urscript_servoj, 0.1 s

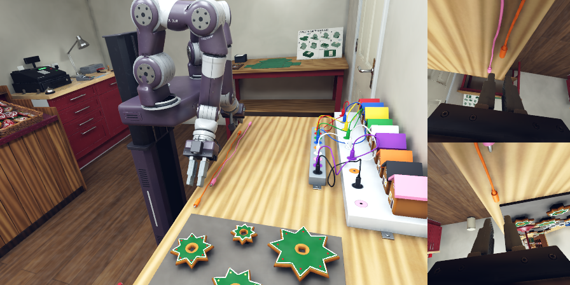R joints -3 10 77 106 80 -46 18, 221 -338 925, 0 -71 -71, 100 0 0, 22. L joints -50 27 56 102 139 -42 3, 215 158 925, -1 72 -70, -100 -1 1, 17. Torso joints 802. Base. Camera 543 -915 1359, -36 83 -43, 93 34 -11
servoj([-0.0588, 0.1785, 1.3447, 1.8482, 1.4019, -0.7970, 0.3211]) # right
rq_move(194) # right
servoj([-0.8780, 0.4644, 0.9747, 1.7780, 2.4184, -0.7403, 0.0580]) # left
rq_move(208) # left
set_torso([0.802])
set_base([0.000, 0.000, 0.0000])

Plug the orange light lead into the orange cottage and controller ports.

servoj([-0.0569, 0.2086, 1.3718, 1.8062, 1.3783, -0.8012, 0.3400]) # right
servoj([-0.8861, 0.4955, 0.9802, 1.7518, 2.4193, -0.7322, 0.0674]) # left
